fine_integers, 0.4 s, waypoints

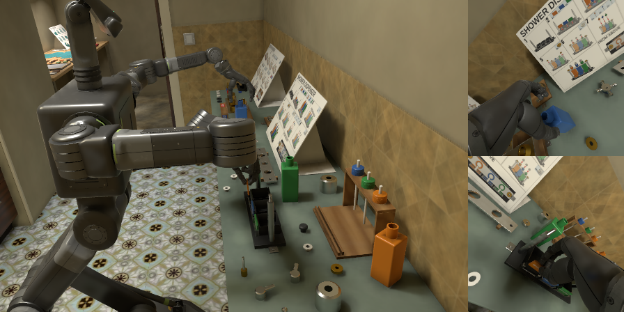R 402 24 909, 7 -14 -99, 100 0 8, 0, tips 16 39 124, 24 54 125, 7 53 126, -10 43 56, -22 42 51. L 447 629 979, 0 0 -100, -100 3 0, 71, tips 15 -4 125, 23 -90 126, 6 -90 125, -10 -40 66, -21 -39 60. Base. Camera 316 -964 1470, 5 90 -43, 99 -8 -7
40210,2436,90870,21201,21019,-739,0,1573,3851,12415,2398,5369,12517,723,5250,12562,-1041,4290,5572,-2200,4168,5070,44698,62864,97911,-21882,22536,-73,7102,1517,-396,12485,2332,-8978,12567,617,-9017,12511,-1005,-3998,6638,-2146,-3883,6011,0,0,0

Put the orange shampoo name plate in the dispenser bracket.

40210,2449,90820,21195,21031,-756,0,1700,5335,11882,2218,4818,12275,523,4350,12062,-1064,4313,5556,-2155,4168,5057,44077,64619,97147,-21886,22509,-49,7138,1531,-363,12483,2329,-8998,12565,613,-9037,12541,-1012,-4000,6640,-2144,-3881,5958,2,11,4
